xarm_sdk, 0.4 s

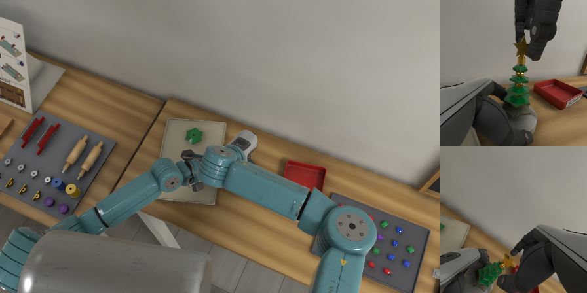R 477 56 1046, 7 1 -100, 99 -14 6, 26, tips 15 18 125, 15 76 126, 6 43 75. L 474 61 918, 7 -73 -68, -100 0 -10, 67, tips 17 -13 124, 23 -91 128, 6 -98 125. Base. Camera 68 -161 2038, 37 25 -89, 45 -89 -7
right.set_servo_cartesian([477.1, 55.8, 1045.6, 176.3, -1.0, 81.9])
right.set_gripper_position(234)
right.move_thumb(15.3, 17.9, 124.5)
right.move_index(15.2, 75.6, 125.8)
right.move_middle(5.9, 43.2, 74.5)
left.set_servo_cartesian([473.8, 60.6, 918.4, -172.0, -46.6, -95.6])
left.set_gripper_position(593)
left.move_thumb(17.4, -12.6, 124.4)
left.move_index(23.1, -91.0, 128.2)
left.move_middle(6.5, -98.1, 125.4)
base.move(0.0, 0.0, 0.0)

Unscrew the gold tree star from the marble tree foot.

right.set_servo_cartesian([482.1, 57.3, 1046.5, 179.8, -0.5, 71.6])
right.set_gripper_position(181)
right.move_thumb(15.4, 21.6, 124.5)
right.move_index(15.3, 71.6, 125.8)
right.move_middle(5.9, 44.2, 74.5)
left.set_servo_cartesian([473.7, 63.3, 908.2, -173.7, -45.7, -94.4])
left.set_gripper_position(460)
left.move_thumb(13.2, -42.6, 117.6)
left.move_index(18.1, -80.7, 129.0)
left.move_middle(7.2, -78.5, 124.3)
